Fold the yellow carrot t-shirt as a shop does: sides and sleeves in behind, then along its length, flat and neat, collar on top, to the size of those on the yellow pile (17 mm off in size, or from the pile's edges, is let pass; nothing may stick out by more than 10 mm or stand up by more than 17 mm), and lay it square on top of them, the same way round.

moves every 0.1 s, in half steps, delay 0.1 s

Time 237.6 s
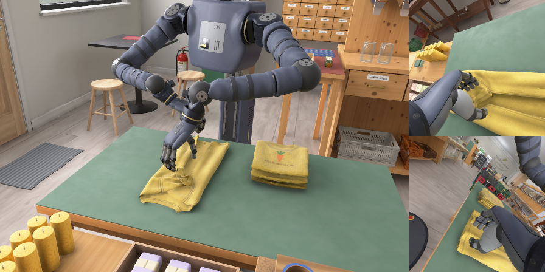C524 R494629548525596492592474471029t515525624i521569625m504569625r487570622l472571609e413591620 L486626482524597509590474534060t515491624i521416626m504416625r487416622l472413609e574560495

L502514500
L502516500
L500518500
L500520500
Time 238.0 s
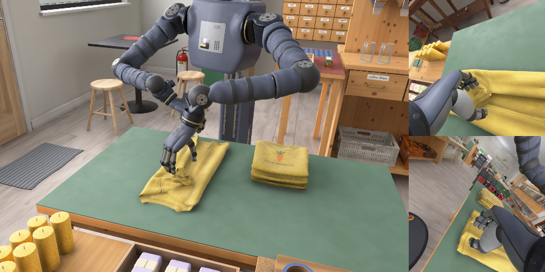C524 R494629548525596492592474471029t515525624i521569625m504569625r487570622l472571609e413591620 L486629482525597509590474534060t515491624i521416626m504416625r487416622l472413609e574561495

L500520500
L500514502
hold
hold
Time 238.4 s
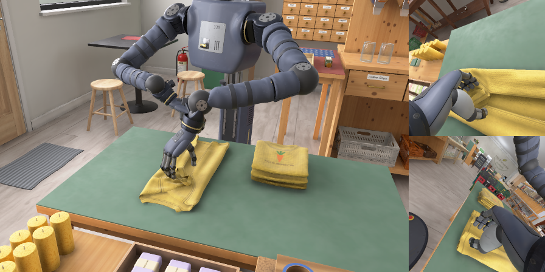C524 R494629548525596492592474471029t515525624i521569625m504569625r487570622l472571609e413591620 L486633482525597509590474534060t515491624i521416626m504416625r487416622l472413609e573563496

hold
L506500500
L513500503
L516500506
L516500506
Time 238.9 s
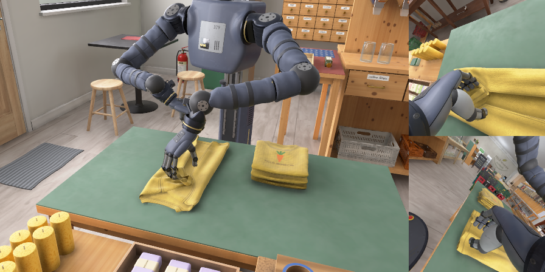C524 R494629548525596492592474471029t515525624i521569625m504569625r487570622l472571609e413591620 L487633482525597509590474534060t515491624i521416626m504416625r487416622l472413609e575563496

L514500505
L514500505
L516500504
L516500504
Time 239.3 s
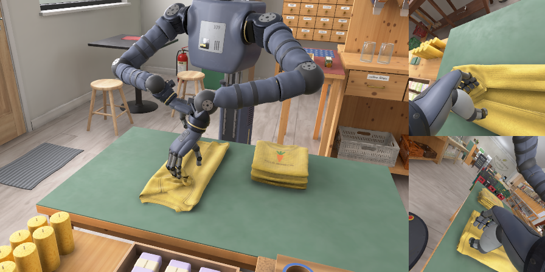C524 R494629548525596492592474471029t515525624i521569625m504569625r487570622l472571609e413591620 L490633483524597509590474534060t515491624i521416626m504416625r487416622l472413609e578562497

L516500504
L516500504
L514502505
L514502505e513492501
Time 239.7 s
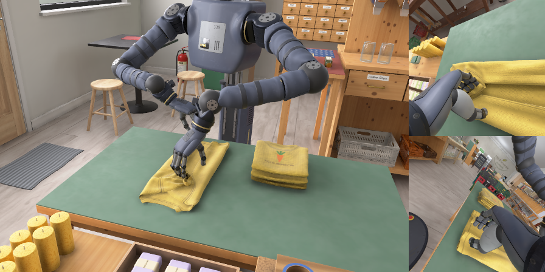C524 R494629548525596492592474471029t515525624i521569625m504569625r487570622l472571609e413591620 L493633484524597509590474534060t515491624i521416626m504416625r487416622l472413609e581562497

L515500502e513490501
L515500502
L514500505
L514500505
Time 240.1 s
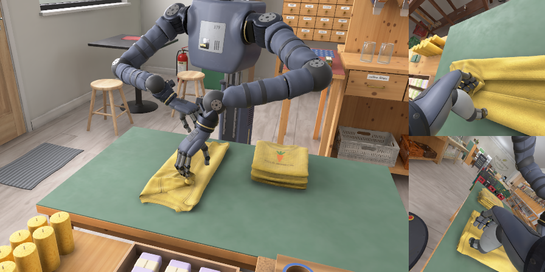C524 R494629548525596492592474471029t515525624i521569625m504569625r487570622l472571609e413591620 L497634485524597509590474534060t515491624i521416626m504416625r487416622l472413609e584560498

L515500502
L515502502
L513500503
L513500503
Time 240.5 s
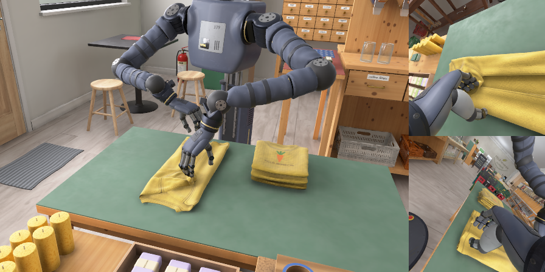C524 R494629548525596492592474471029t515525624i521569625m504569625r487570622l472571609e413591620 L500634486524597509590474534060t515491624i521416626m504416625r487416622l472413609e587560498

L509500502
hold
hold
L505500503
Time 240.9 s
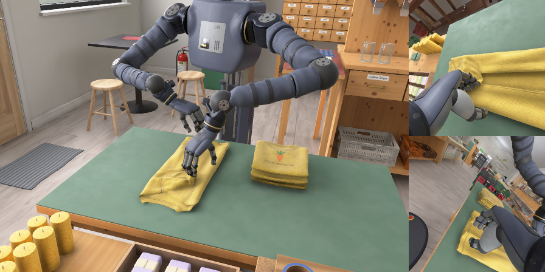C524 R494629548525596492592474471029t515525624i521569625m504569625r487570622l472571609e413591620 L502634486524597509590474534060t515491624i521416626m504416625r487416622l472413609e589559499

L511500503
L514498505
L514498505
L514498505
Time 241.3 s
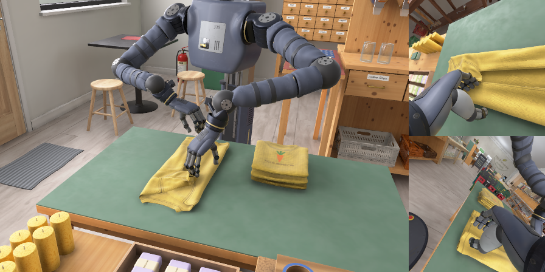C524 R494629548525596492592474471029t515525624i521569625m504569625r487570622l472571609e413591620 L504634487524597509590474534060t515491624i521416626m504416625r487416622l472413609e590559500

L514500505
L514498505
L514498505
L511498503
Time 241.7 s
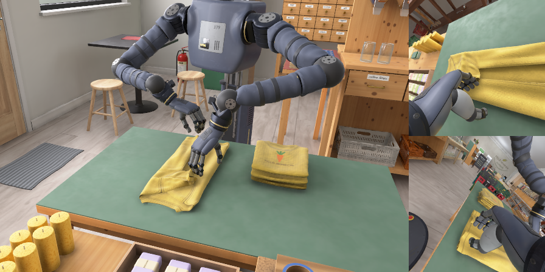C524 R494629548525596492592474471029t515525624i521569625m504569625r487570622l472571609e413591620 L507633488524597509590474534060t515491624i521416626m504416625r487416622l472413609e593558500

L511496503
L512492505
L514490505
L514490505
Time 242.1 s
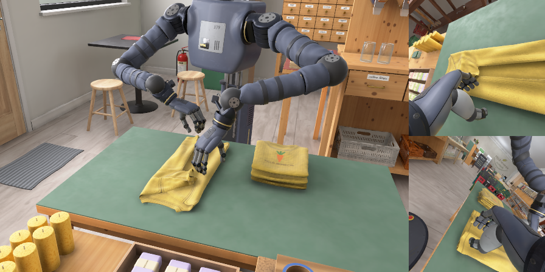C524 R494629548525596492592474471029t515525624i521569625m504569625r487570622l472571609e413591620 L510632489524597509590474534060t515491624i521416626m504416625r487416622l472413609e596557501

L514488507t500498500r500501500l501501500
L515486509499498504500t500499500i500501500m500501500
L515484511498496507500t500498500i500502500m500502500r500502500l500502500
L516482514498496507500t500494500i500503500
